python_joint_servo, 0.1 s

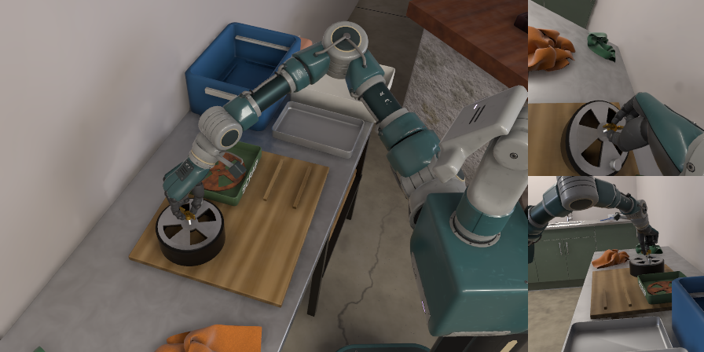R joints -48 124 42 103 107 -37 5, 570 -213 117, 2 1 -100, 85 53 2, 4, tips 15 34 124, 16 60 125, 7 45 62, -10 43 56, -22 42 51. Torso joints 585. Camera 410 461 976, -1 -67 -74, -100 2 0
arm.servo_j([-0.831, 2.160, 0.724, 1.801, 1.859, -0.641, 0.080])
arm.gripper.move(0.004)
arm.move_thumb(0.015, 0.034, 0.124)
arm.move_index(0.016, 0.060, 0.125)
arm.move_middle(0.007, 0.045, 0.062)
arm.move_ring(-0.010, 0.043, 0.056)
arm.move_little(-0.022, 0.042, 0.051)
torso.move(0.585)

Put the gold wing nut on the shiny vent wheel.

arm.servo_j([-0.830, 2.160, 0.724, 1.802, 1.858, -0.640, 0.083])
arm.gripper.move(0.000)
arm.move_thumb(0.016, 0.047, 0.120)
arm.move_index(0.017, 0.048, 0.121)
arm.move_ring(-0.010, 0.043, 0.055)
arm.move_little(-0.021, 0.042, 0.051)
